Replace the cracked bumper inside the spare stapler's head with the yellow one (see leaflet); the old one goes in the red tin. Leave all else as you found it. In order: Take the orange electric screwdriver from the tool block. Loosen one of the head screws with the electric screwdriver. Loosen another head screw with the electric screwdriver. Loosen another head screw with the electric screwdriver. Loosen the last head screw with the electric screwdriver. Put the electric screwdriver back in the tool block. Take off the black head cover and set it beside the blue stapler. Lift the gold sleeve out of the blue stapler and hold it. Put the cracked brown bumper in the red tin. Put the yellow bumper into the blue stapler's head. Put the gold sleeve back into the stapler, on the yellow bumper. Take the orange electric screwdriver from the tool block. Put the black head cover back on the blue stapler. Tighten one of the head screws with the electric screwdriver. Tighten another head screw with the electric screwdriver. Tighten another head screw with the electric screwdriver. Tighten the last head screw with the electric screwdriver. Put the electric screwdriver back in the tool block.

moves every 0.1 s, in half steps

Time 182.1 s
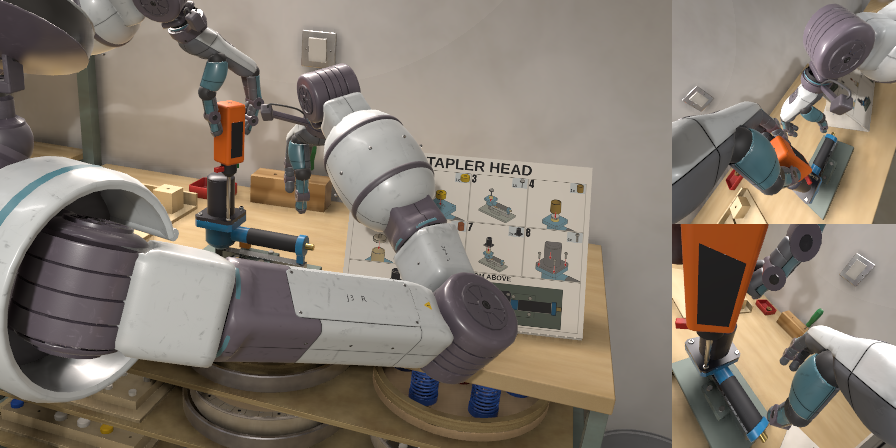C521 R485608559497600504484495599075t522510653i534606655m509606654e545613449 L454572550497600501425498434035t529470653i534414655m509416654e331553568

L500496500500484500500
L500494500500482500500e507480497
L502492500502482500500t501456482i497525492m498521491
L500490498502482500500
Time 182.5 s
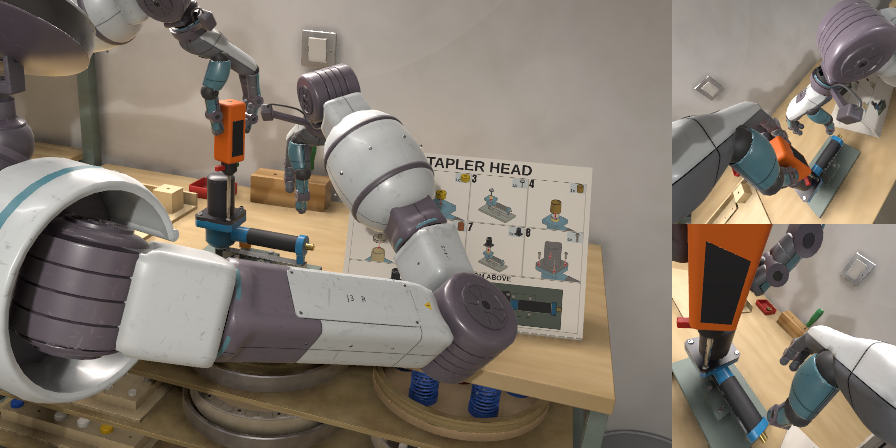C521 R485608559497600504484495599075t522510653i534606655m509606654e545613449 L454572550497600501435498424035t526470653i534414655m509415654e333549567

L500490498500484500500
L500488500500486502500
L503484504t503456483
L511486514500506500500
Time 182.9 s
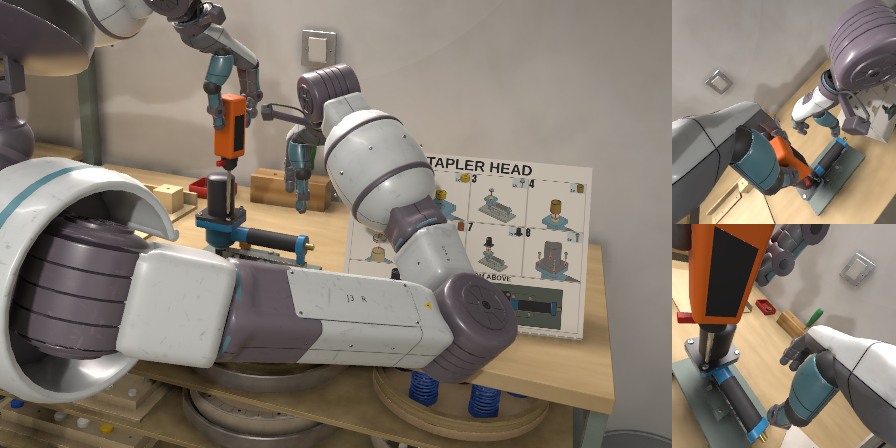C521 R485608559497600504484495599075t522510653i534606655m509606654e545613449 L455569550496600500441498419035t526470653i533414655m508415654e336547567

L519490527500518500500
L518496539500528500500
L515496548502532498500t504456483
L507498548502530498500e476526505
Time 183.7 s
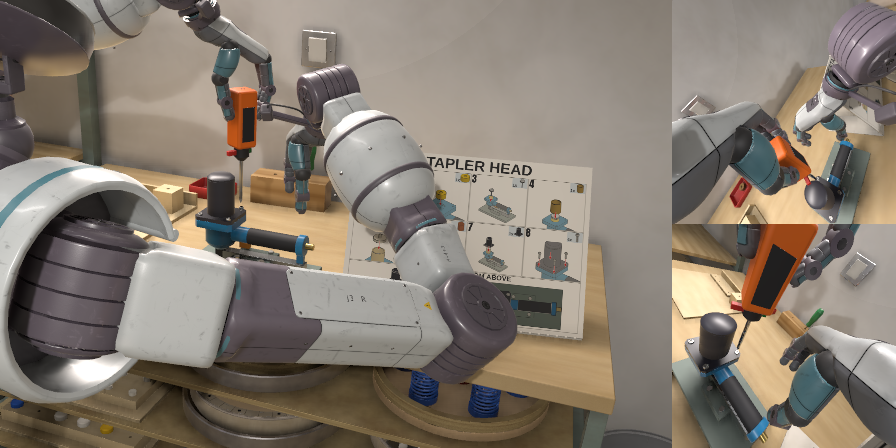C521 R485608559497600504484495599075t522510653i534606655m509606654e545613449 L458568564497600502420499440035t528470653i533414655m508416654e332554568

hold
hold
hold
hold
L502502498
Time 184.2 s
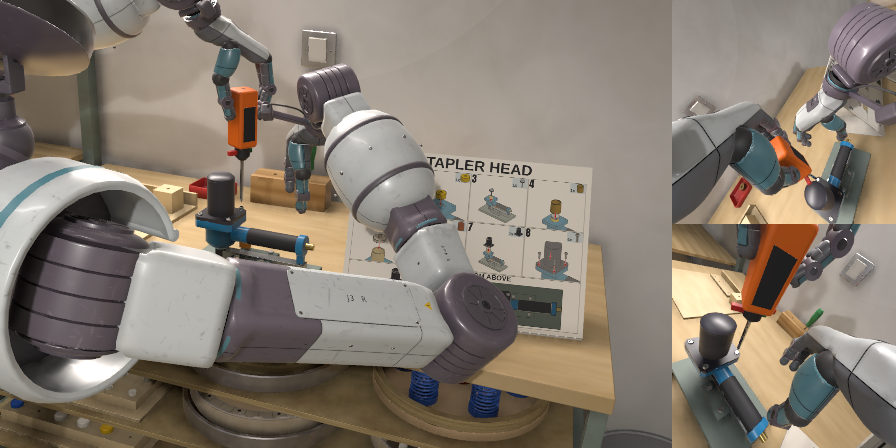C521 R485608559497600504484495599075t522510653i534606655m509606654e545613449 L458568563497600502420499440035t529470653i533414655m508416654e332553568

L501504496
L502506498
L500508500t504455482i497526492
L500508500
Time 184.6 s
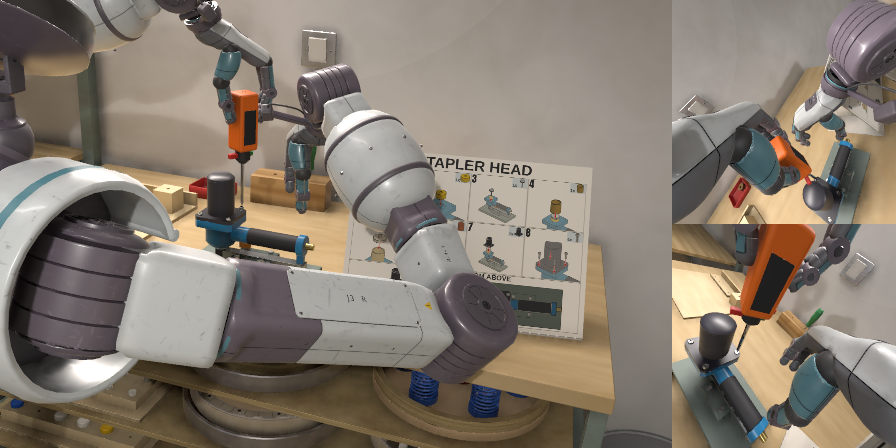C521 R485608559497600504484495599075t522510653i534606655m509606654e545613449 L459570563497600502420499440035t529470653i533414655m508416654e332554568

L500508500
hold
hold
L500506498
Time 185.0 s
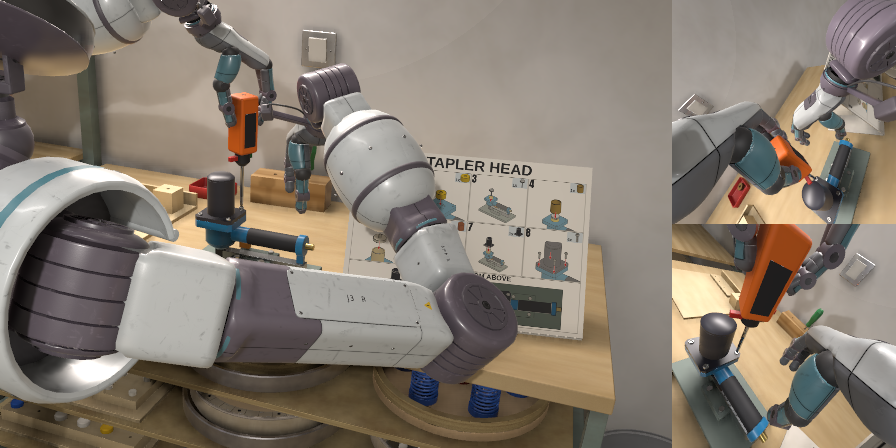C521 R485608559497600504484495599075t522510653i534606655m509606654e545613449 L458571563497600502420499440034t531470653i532413655m508417654e332555569

L500510500
L500514500
L500518500
L500518502
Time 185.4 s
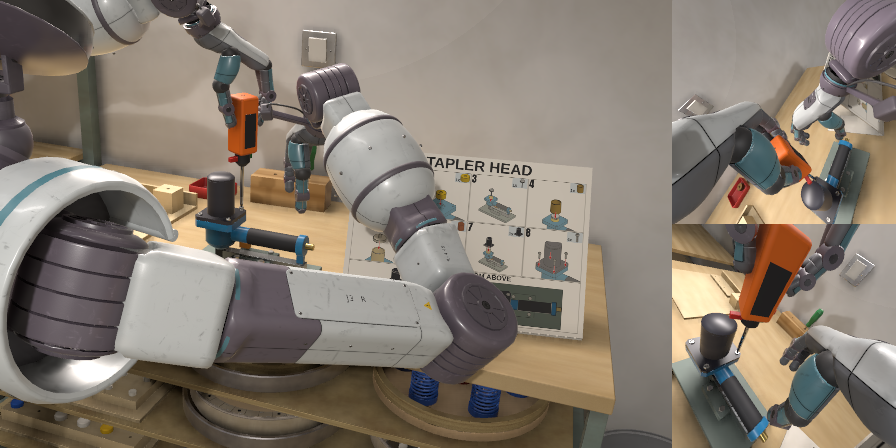C521 R485608559497600504484495599075t522510653i534606655m509606654e545613449 L458571563498600502420500440034t532470653i532414655m508418653e331555569

hold
L501520504
hold
Lt496456483m500517493
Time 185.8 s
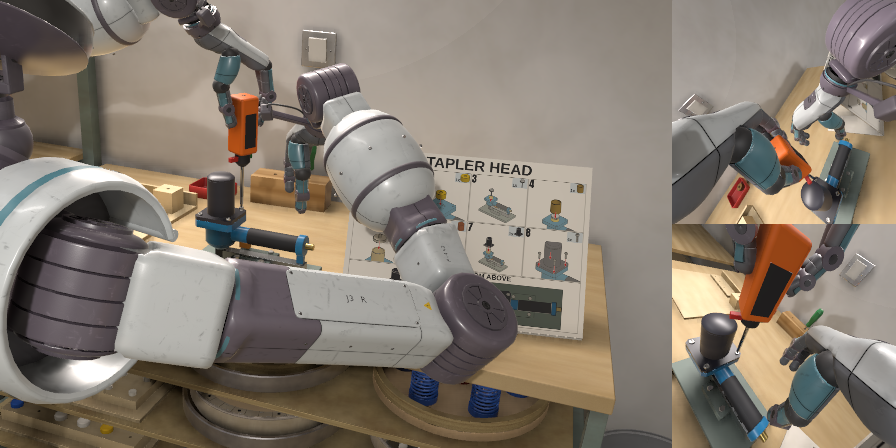C521 R485608559497600504484495599075t522510653i534606655m509606654e545613449 L458571563498600502420500440034t532470653i532413655m508418653e331555569

hold
hold
hold
hold
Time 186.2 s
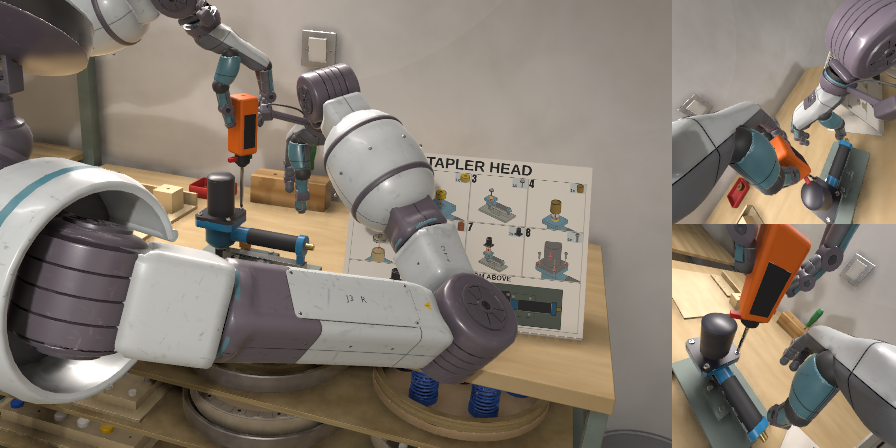C521 R485608559497600504484495599075t522510653i534606655m509606654e545613449 L458572563498600502420500440035t529470653i532414655m509417654e331556569

hold
L500518502
Lt500456483i498525492m499519492
L500518502
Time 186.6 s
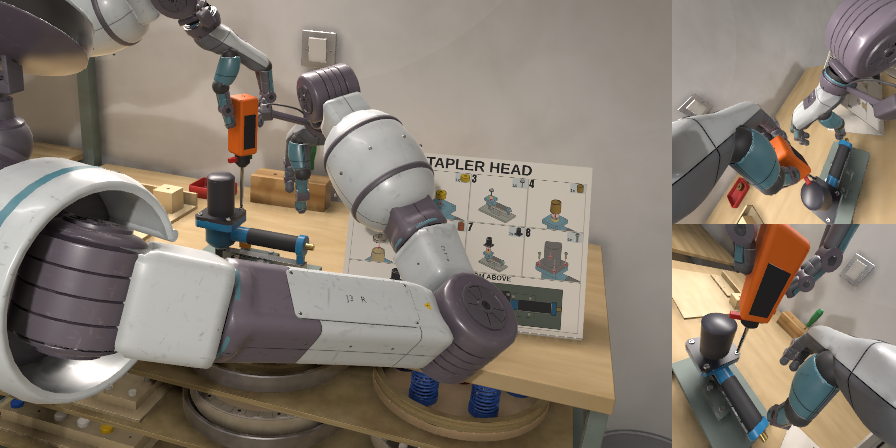C521 R485608559497600504484495599075t522510653i534606655m509606654e545613449 L458572563498600502420500440035t529470653i532414655m508417654e331556569

hold
L500518502
hold
Lt501456483
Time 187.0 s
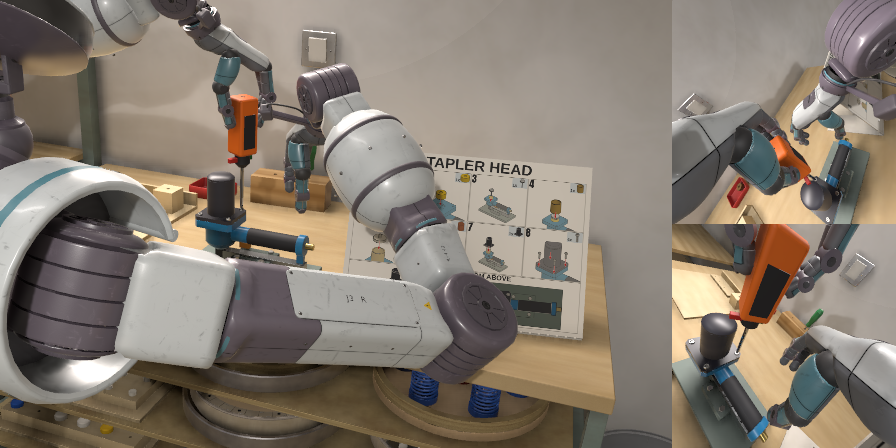C521 R485608559497600504484495599075t522510653i534606655m509606654e545613449 L458572563498600502420500440035t529470653i532414655m508417654e331556569

hold
L500518502
hold
hold
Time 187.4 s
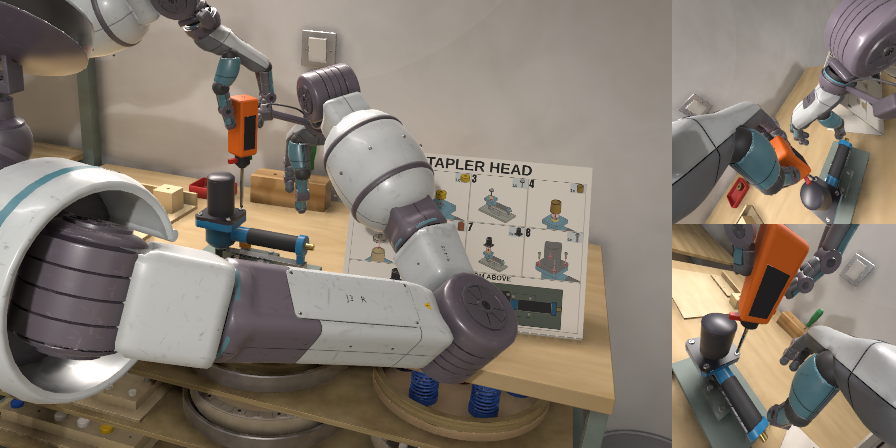C521 R485608559497600504484495599075t522510653i534606655m509606654e545613449 L459572563498600502420500440035t529470653i532414655m508417654e331556569

L501518504t502456483
hold
hold
hold
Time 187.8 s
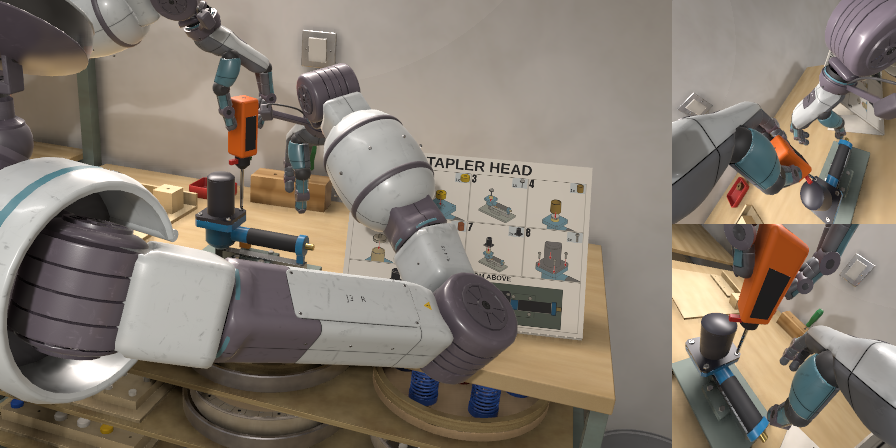C521 R485608559497600504484495599075t522510653i534606655m509606654e545613449 L458573563498600502420499440034t534470653i531413655m508419653e331556569

L500516502
Lt494455483i500526492m500513494
Lt490455483m500510495
L502514502
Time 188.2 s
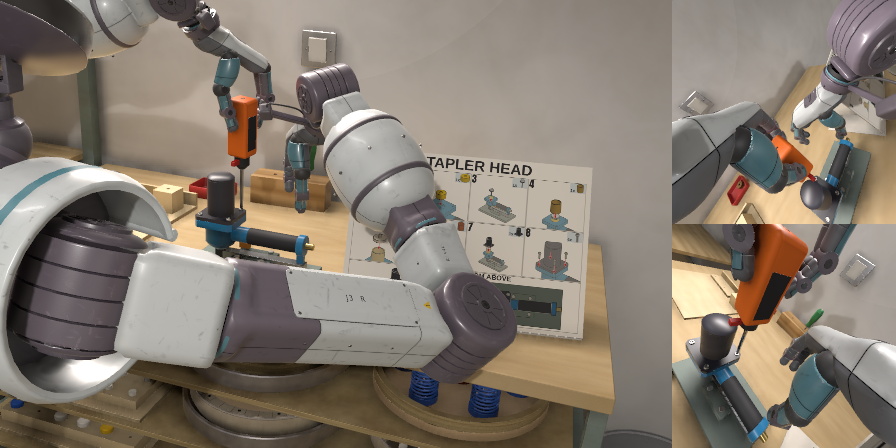C521 R485608559497600504484495599075t522510653i534606655m509606654e545613449 L458573563498600502421500438031t540470653i531414654m508424652e331556569

L502506502498496502500t487455483
L502498502500490502500
L504496501500486500500
L502494500500486500500
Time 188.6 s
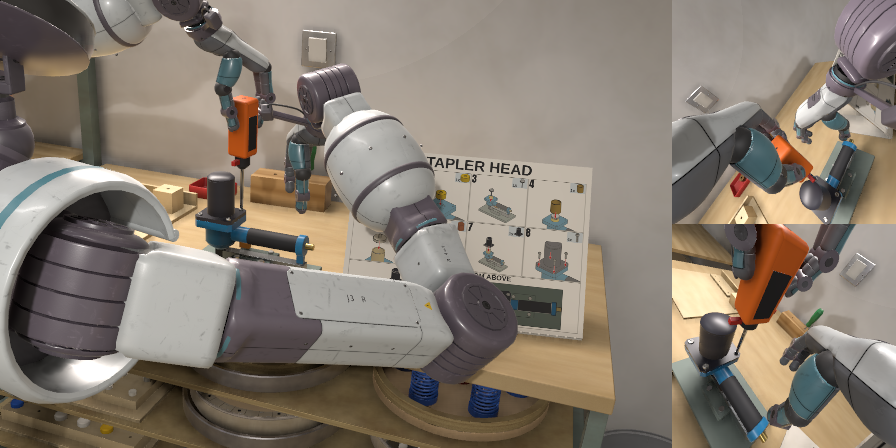C521 R485608559497600504484495599075t522510653i534606655m509606654e545613449 L458572563497600501427499432033t537471653i532414655m508422653e333554569

L502492500500484500500t489455482m500512494
L502490500500484500500e507480497
L502488500500484500500
L500486500500486500500
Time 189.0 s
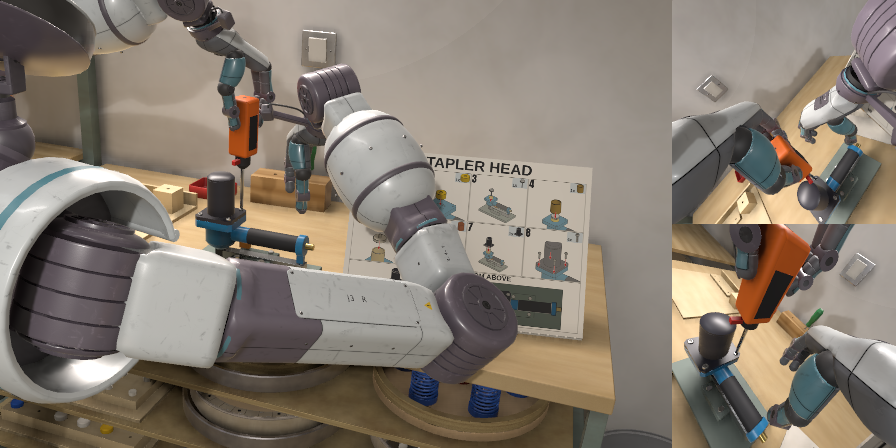C521 R485608559497600504484496599075t522510653i534606655m509606654e545613449 L459572563497600501437499422034t532470653i533413655m508418653e335551568

L500480498500488500500i498525492m500517493
L498474500
L485470509500506498500
L467480519500520498500t499456482
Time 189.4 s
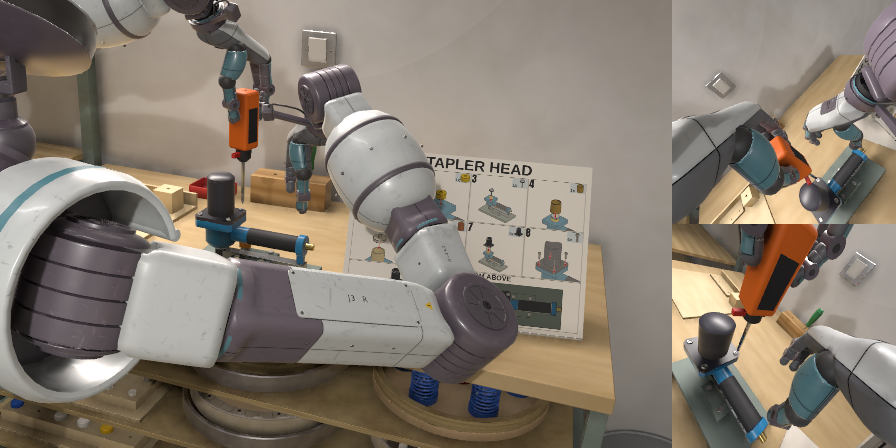C521 R485608559497600504484495599075t522510653i534606655m509606654e545613449 L458568564497600501440499420035t527470653i533414655m509416654e335549568

L452498524498528498500
L445500523498532498500
L450500514498530498500e433526492
L458498502498524498500e443516491
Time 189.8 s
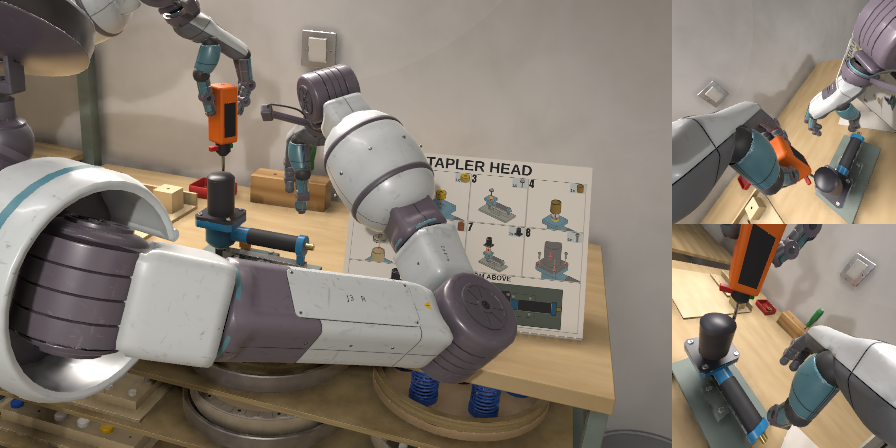C521 R485608560497600504484495599075t522510653i534606655m509606654e545613449 L448568568498600501426499433035t527470653i533414655m509415654e321556567

L475496497500514498500t502456482m498521491
hold
L502502500
L502500502498500500500
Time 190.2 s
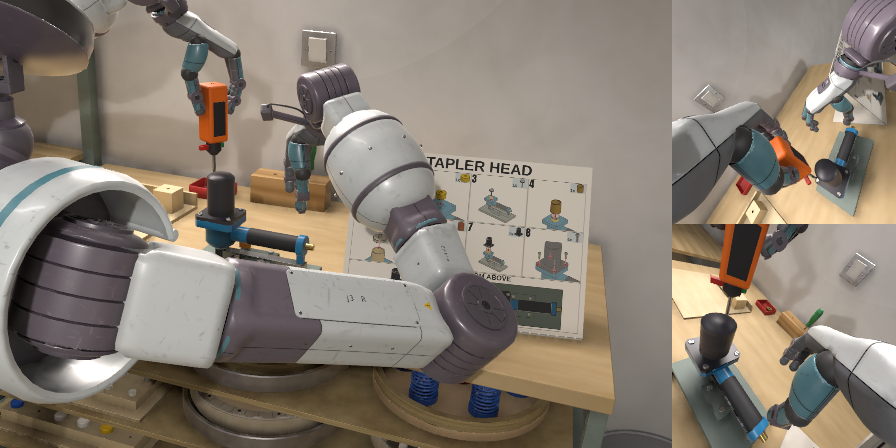C521 R485608559497600504484495599075t522510653i534606655m509606654e545613449 L444568568499600501420500440035t528470653i533413655m508416654e317557566

hold
hold
L500498498
hold
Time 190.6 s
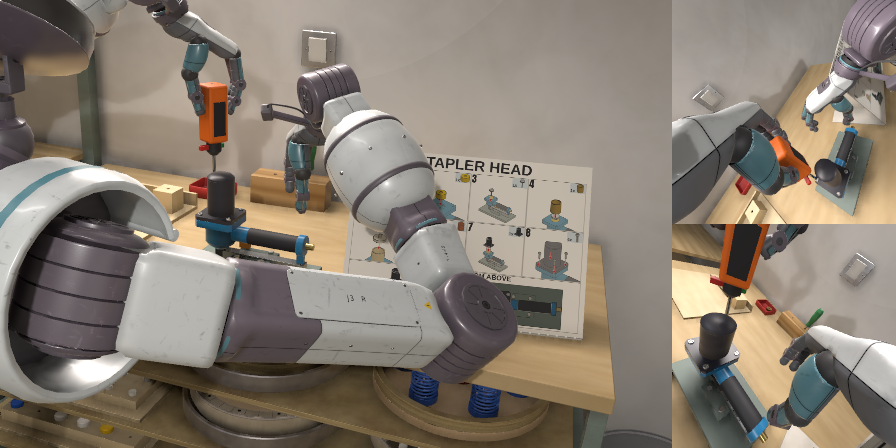C521 R485608559497600504484495599075t522510653i534606655m509606654e545613449 L444568568499600500420499440035t528470653i533413655m508416654e317557566

hold
hold
L500500500
L498502502
L498504502
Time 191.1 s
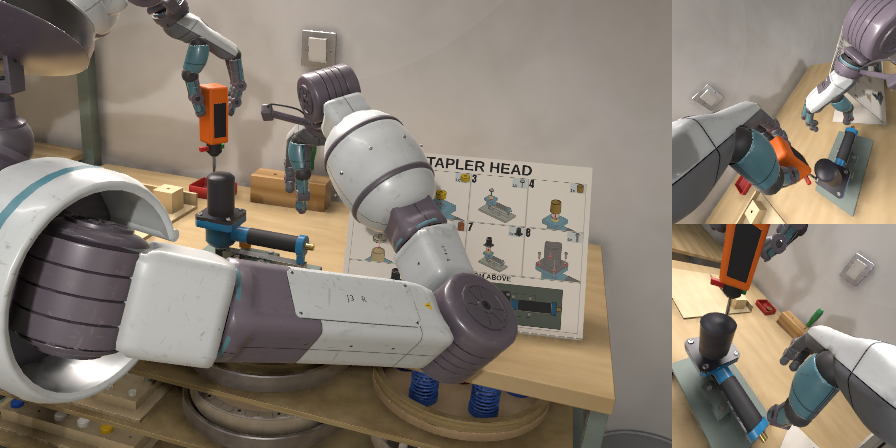C521 R485608559497600504484495599075t522510653i534606655m509606654e545613449 L444569568499600500420499440035t528470653i533413655m508416654e317557566

L498504502
L498506502t503456482i498526492
L498506500
L500508500
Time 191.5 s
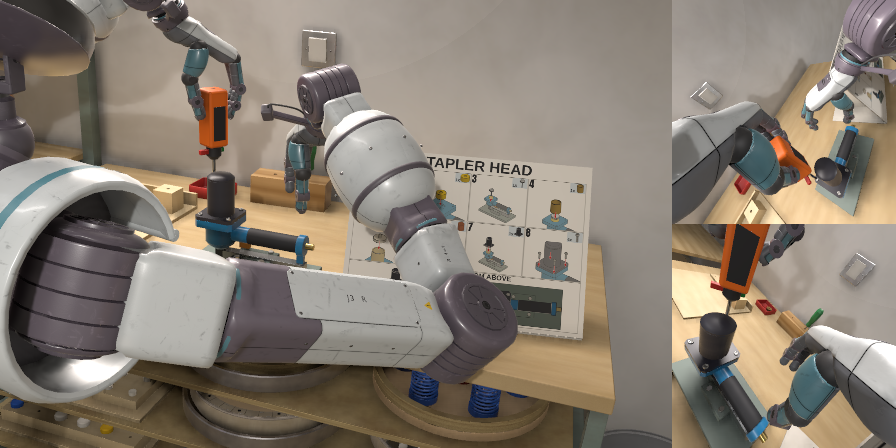C521 R485608559497600504484495599075t522510653i534606655m509606654e545613449 L444570569499600500420499440035t528470653i533413655m508416654e316558566

L500508500
hold
hold
L500502500
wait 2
L500506500
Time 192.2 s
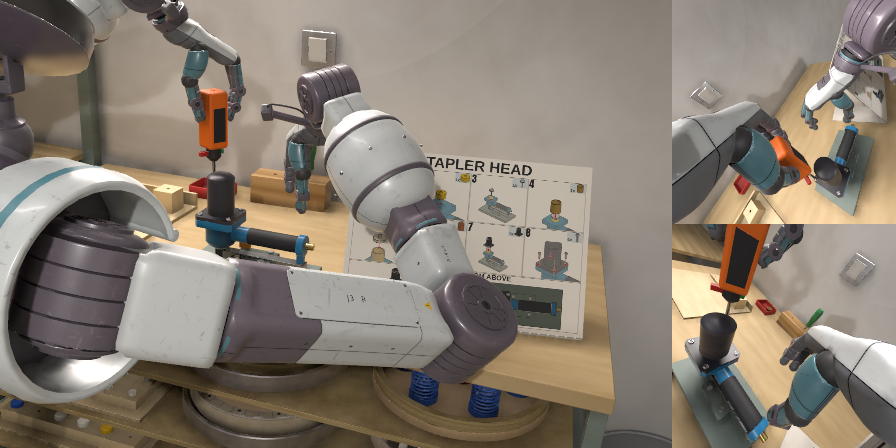C521 R485608559497600504484495599075t522510653i534606655m509606654e545613449 L444571569499600500420499440035t529470653i533413655m508416654e316559566

L500510500
L500514500
L500518502
L500520502
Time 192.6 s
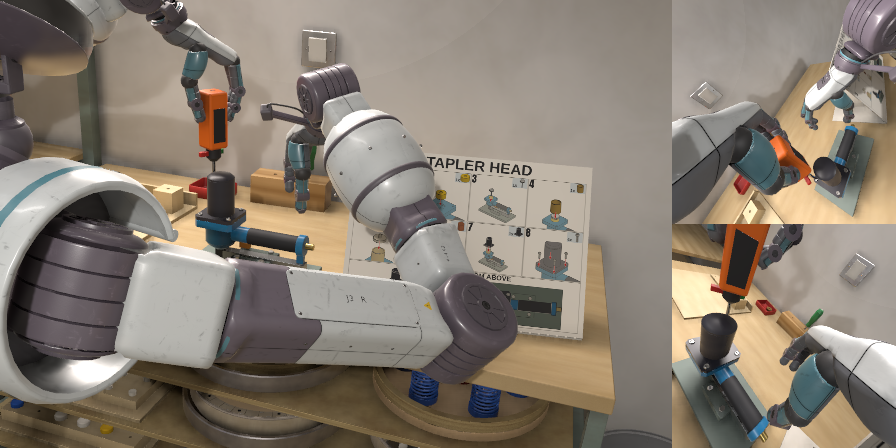C521 R485608559497600504484495599075t522510653i534606655m509606654e545613449 L444571568499600500420500440035t529470653i533413655m508417653e316559566

hold
Lt498456482m500519492
hold
hold
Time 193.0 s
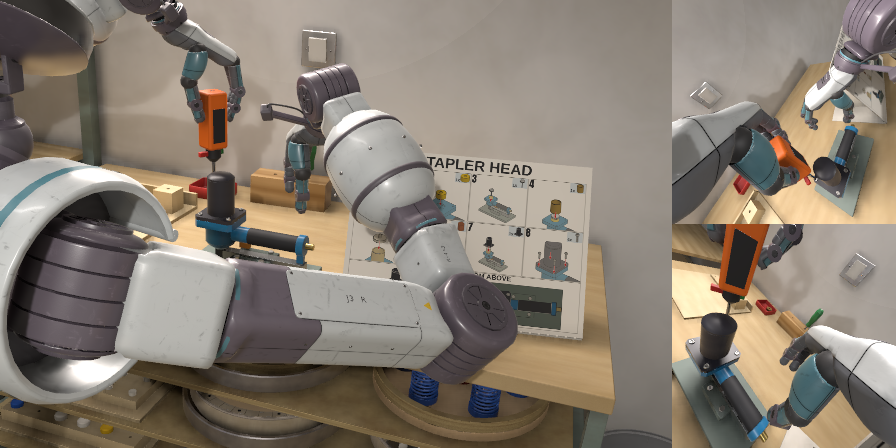C521 R485608559497600504484495599075t522510653i534606655m509606654e545613449 L444572568500600500420500440035t527470653i533414655m509416653e316559566

hold
hold
L501520504
hold
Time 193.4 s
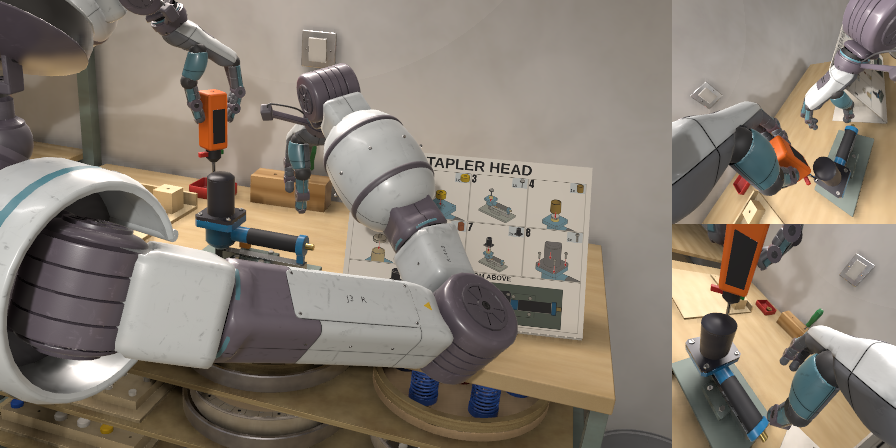C521 R485608559497600504484495599075t522510653i534606655m509606654e545613449 L444572568500600500420500440035t527470653i534414655m509416653e316559566

hold
hold
hold
hold
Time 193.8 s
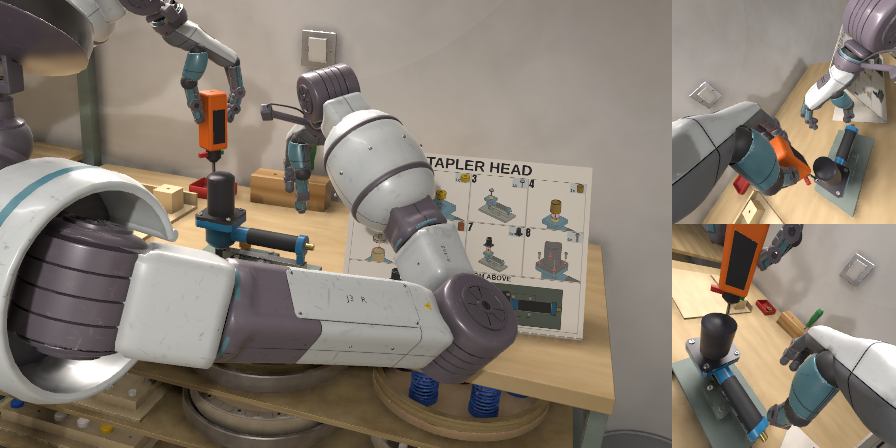C521 R485608559497600504484495599075t522510653i534606655m509606654e545613449 L444572569499600500420500440035t527470653i534414655m509416653e316560566

L500518502
hold
L500518502
hold
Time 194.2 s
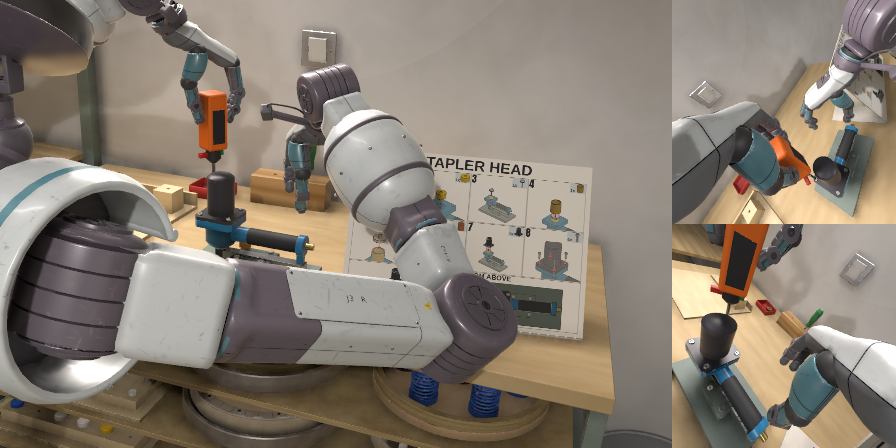C521 R485608559497600504484495599075t522510653i534606655m509606654e545613449 L444572568500600500420500440035t527470653i534414655m509416653e316560566

hold
hold
L500518502
hold
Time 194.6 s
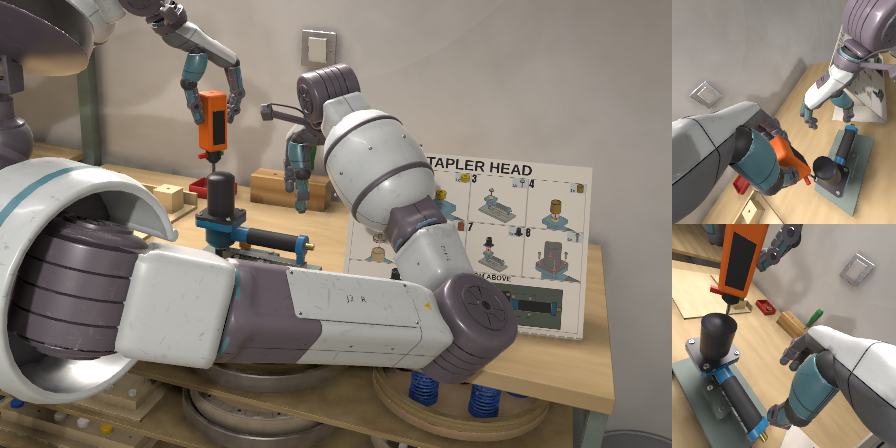C521 R485608559497600504484495599075t522510653i534606655m509606654e545613449 L444572568500600500420500440035t527470653i534414655m509416653e315560566

hold
L501518504
hold
hold
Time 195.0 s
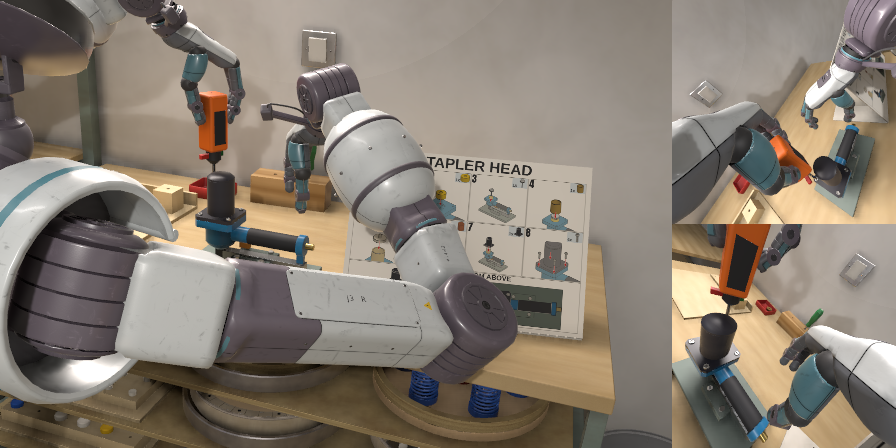C521 R485608559497600504484495599075t522510653i534606655m509606654e545613449 L443573569500600500421500439034t531469653i533413655m508417653e315560566

L502516500
Lt493457484m500517494
hold
L502514500t490457483m500515494
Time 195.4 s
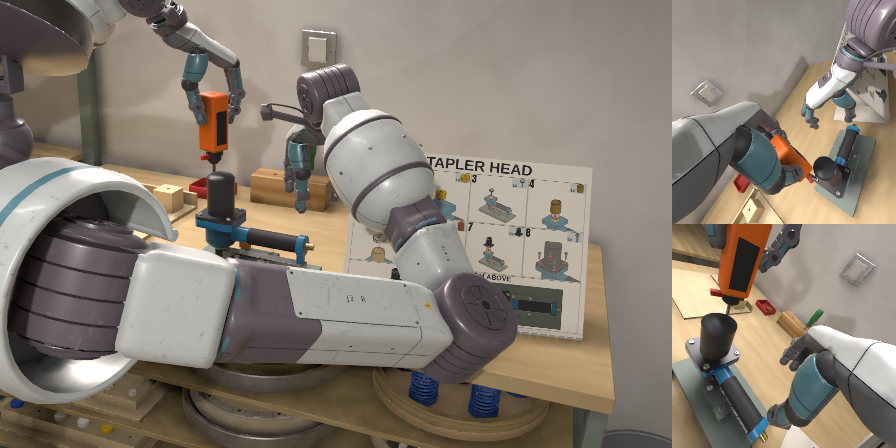C521 R485608559497600504484495599075t522510653i534606655m509606654e545613449 L444573569500600500421500438034t534469653i532412655m509419653e316560566

L502506500500496502500
L500500500500488502500
L500496500500486502500
L500494500500486500500t490456483m499517493
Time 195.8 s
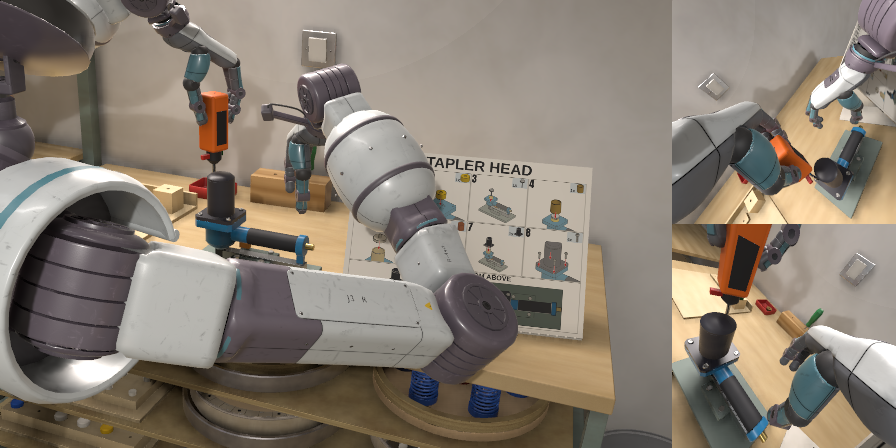C521 R485608559497600504484495599075t522510653i534606655m509606654e545613449 L444572569499600500428499431034t530470653i533413655m509417654e317558566

L500492500500484500500
L500492498500484500500e508482498
L500490498500484500500
L500486498500484500500
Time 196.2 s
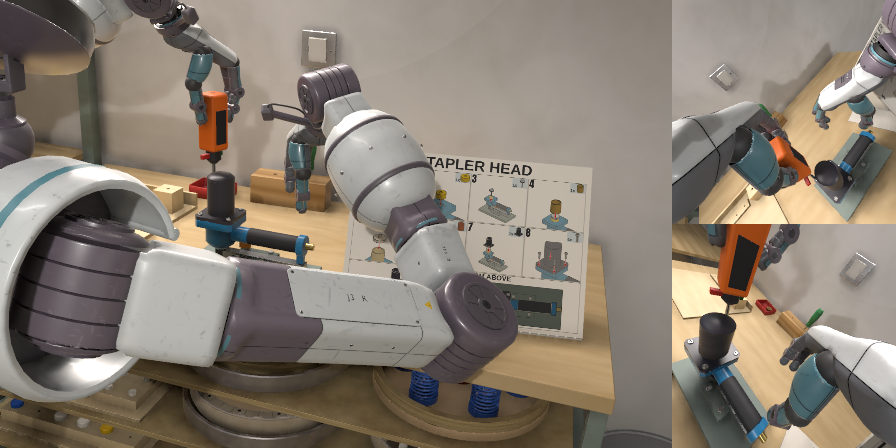C521 R485608559497600504484496599075t522510653i534606655m509606654e545613449 L444572569499600500438499422035t525470653i534414655m509415654e319555566

L500480498500488500500
L500472500500492500500t499456483i498524493m499521492
L501464506500494500500t505455482i497524492m499521491
L506472519500496502500
